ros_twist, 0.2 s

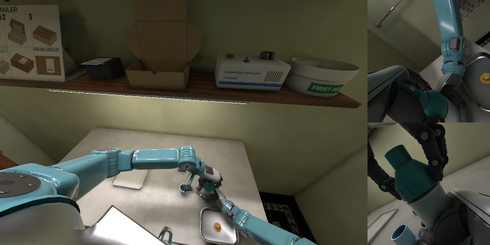R 374 85 848, -26 93 -28, 96 26 -1, 0, tips 15 37 120, 20 54 122, 6 45 120. L 382 45 934, 1 1 -100, -46 89 1, 45, tips 15 -17 125, 22 -77 125, 3 -77 125. Base. Camera 106 38 1514, 69 34 -64, 44 -90 0

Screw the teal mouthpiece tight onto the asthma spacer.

right_twist: {linear: {x: 0.000, y: 0.000, z: 0.000}, angular: {x: 0.00, y: 0.00, z: 0.00}}
right_gripper: {position: 0.000}
right_thumb: {thumb_x: 0.000, thumb_y: 0.000, thumb_z: 0.000}
right_index: {index_x: 0.000, index_y: 0.000, index_z: 0.000}
right_middle: {middle_x: 0.000, middle_y: 0.000, middle_z: 0.000}
left_twist: {linear: {x: 0.000, y: 0.000, z: 0.000}, angular: {x: 0.02, y: 0.01, z: -1.89}}
left_gripper: {position: 0.030}
left_thumb: {thumb_x: 0.000, thumb_y: 0.000, thumb_z: 0.000}
left_index: {index_x: 0.000, index_y: 0.000, index_z: 0.000}
left_middle: {middle_x: 0.000, middle_y: 0.000, middle_z: 0.000}
cmd_vel: {linear: {x: 0.000, y: 0.000}, angular: {z: 0.00}}
